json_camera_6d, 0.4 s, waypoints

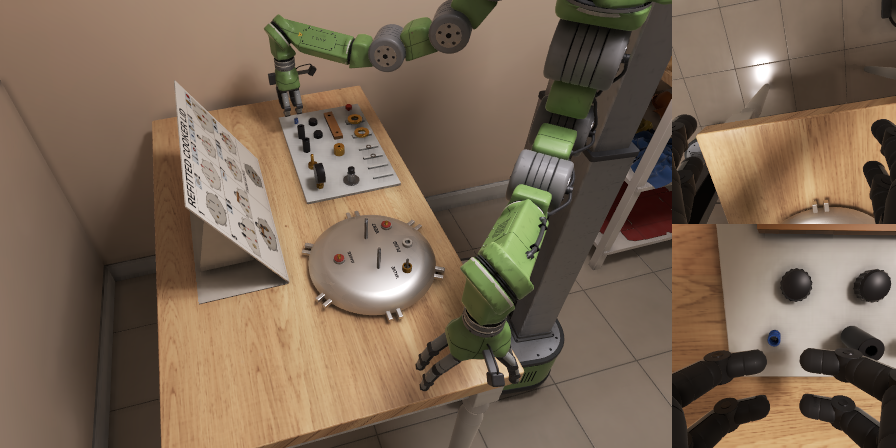R -141 -353 1595, 5 70 71, 29 67 -68, 21, tips 18 -19 130, 18 19 131, -18 19 131, -18 -19 130. L 219 245 856, 3 69 72, -100 7 -3, 126, tips 18 74 147, 18 -74 147, -18 -74 147, -18 74 147. Base. Camera 1730, -3 -70 -72
{"right": {"position": [-0.141, -0.353, 1.595], "rotation": [0.955, -0.239, 0.175, 0.293, 0.671, -0.681], "gripper": 0.021, "thumb": [0.018, -0.019, 0.130], "index": [0.018, 0.019, 0.131], "middle": [-0.018, 0.019, 0.131], "ring": [-0.018, -0.019, 0.130]}, "left": {"position": [0.219, 0.245, 0.856], "rotation": [0.070, 0.718, -0.692, -0.997, 0.073, -0.026], "gripper": 0.126, "thumb": [0.018, 0.074, 0.147], "index": [0.018, -0.074, 0.147], "middle": [-0.018, -0.074, 0.147], "ring": [-0.018, 0.074, 0.147]}, "base": [0.000, 0.000, 0.000]}

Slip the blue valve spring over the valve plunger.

{"right": {"position": [-0.146, -0.342, 1.619], "rotation": [0.966, -0.206, 0.158, 0.258, 0.685, -0.681], "gripper": 0.021, "thumb": [0.018, -0.019, 0.130], "index": [0.018, 0.019, 0.131], "middle": [-0.018, 0.019, 0.131], "ring": [-0.018, -0.019, 0.130]}, "left": {"position": [0.219, 0.246, 0.856], "rotation": [0.055, 0.717, -0.694, -0.998, 0.062, -0.014], "gripper": 0.126, "thumb": [0.018, 0.074, 0.147], "index": [0.018, -0.074, 0.147], "middle": [-0.018, -0.074, 0.147], "ring": [-0.018, 0.074, 0.147]}, "base": [0.000, 0.000, 0.000]}
